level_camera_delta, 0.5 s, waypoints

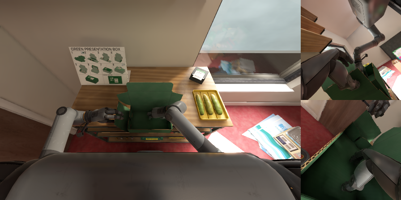R 44 672 274, 0 98 18, -100 -2 10, 73, tips 17 2 124, 28 91 124, 6 91 124, -13 40 67. L -183 539 212, 78 62 10, -61 79 -7, 59, tips 17 -8 124, 27 -83 125, 6 -84 125, -13 -40 67. Base. Head 0 58. Camera 1491, 0 85 53, 100 0 0

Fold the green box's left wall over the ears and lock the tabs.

R501512499499500500497t504505500i500503501m500499500r500500501 L594496504499514518496t499496499i500500500m500500500r500500500 E501500
